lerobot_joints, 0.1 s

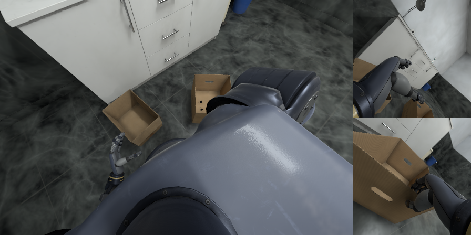R joints -33 43 -34 59 102 45 -16, 133 -552 232, 19 -22 -96, 76 -58 29, 25, tips 15 27 124, 21 66 125, 4 67 125, -12 67 122, -28 69 109. L joints -32 26 -19 103 -22 44 112, 290 75 551, 9 -99 7, -96 -11 -24, 96, tips 15 12 123, 21 -106 124, 4 -106 125, -13 -107 122, -28 -104 102. Torso joints 412. Camera 93 -36 1097, 28 -23 -93, -64 -77 0
{"right_j1.pos": -32.6, "right_j2.pos": 43.4, "right_j3.pos": -34.1, "right_j4.pos": 59.3, "right_j5.pos": 101.7, "right_j6.pos": 44.7, "right_j7.pos": -16.0, "right_grip.pos": 26, "right_thumb_x.pos": 15.1, "right_thumb_y.pos": 26.6, "right_thumb_z.pos": 124.4, "right_index_x.pos": 21.0, "right_index_y.pos": 65.6, "right_index_z.pos": 125.3, "right_middle_x.pos": 4.1, "right_middle_y.pos": 67.0, "right_middle_z.pos": 124.9, "right_ring_x.pos": -12.4, "right_ring_y.pos": 66.6, "right_ring_z.pos": 121.8, "right_little_x.pos": -27.7, "right_little_y.pos": 68.6, "right_little_z.pos": 109.1, "left_j1.pos": -31.9, "left_j2.pos": 26.4, "left_j3.pos": -18.5, "left_j4.pos": 103.0, "left_j5.pos": -21.9, "left_j6.pos": 44.0, "left_j7.pos": 112.3, "left_grip.pos": 100, "left_thumb_x.pos": 15.0, "left_thumb_y.pos": 12.0, "left_thumb_z.pos": 123.1, "left_index_x.pos": 21.1, "left_index_y.pos": -105.6, "left_index_z.pos": 124.2, "left_middle_x.pos": 4.0, "left_middle_y.pos": -106.2, "left_middle_z.pos": 125.3, "left_ring_x.pos": -12.6, "left_ring_y.pos": -106.9, "left_ring_z.pos": 121.5, "left_little_x.pos": -28.1, "left_little_y.pos": -104.4, "left_little_z.pos": 102.2, "t1.pos": 411.9}

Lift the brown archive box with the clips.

{"right_j1.pos": -26.8, "right_j2.pos": 39.0, "right_j3.pos": -36.9, "right_j4.pos": 48.6, "right_j5.pos": 95.9, "right_j6.pos": 43.8, "right_j7.pos": -9.9, "right_grip.pos": 18, "right_thumb_x.pos": 15.1, "right_thumb_y.pos": 30.6, "right_thumb_z.pos": 124.3, "right_index_x.pos": 21.0, "right_index_y.pos": 60.6, "right_index_z.pos": 125.3, "right_middle_x.pos": 4.1, "right_middle_y.pos": 63.0, "right_middle_z.pos": 124.9, "right_ring_x.pos": -12.4, "right_ring_y.pos": 61.6, "right_ring_z.pos": 121.8, "right_little_x.pos": -27.7, "right_little_y.pos": 63.6, "right_little_z.pos": 109.1, "left_j1.pos": -31.9, "left_j2.pos": 26.4, "left_j3.pos": -18.5, "left_j4.pos": 103.0, "left_j5.pos": -21.9, "left_j6.pos": 44.1, "left_j7.pos": 112.3, "left_grip.pos": 100, "left_thumb_x.pos": 15.0, "left_thumb_y.pos": 11.9, "left_thumb_z.pos": 123.1, "left_index_x.pos": 21.1, "left_index_y.pos": -105.6, "left_index_z.pos": 124.2, "left_middle_x.pos": 4.0, "left_middle_y.pos": -106.2, "left_middle_z.pos": 125.3, "left_ring_x.pos": -12.6, "left_ring_y.pos": -106.9, "left_ring_z.pos": 121.5, "left_little_x.pos": -28.1, "left_little_y.pos": -104.4, "left_little_z.pos": 102.2, "t1.pos": 412.0}
